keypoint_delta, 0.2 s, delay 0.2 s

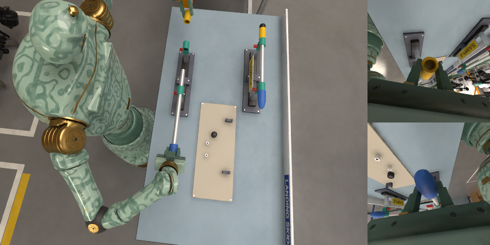R -44 903 136, 7 76 64, -99 0 11, 35. L 21 874 808, 26 73 -63, 90 -41 -11, 30. Base. Camera 1933, 0 96 28, 100 0 0

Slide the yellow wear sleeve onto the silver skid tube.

R510500583466498506535498498 L506529497474512504529487497
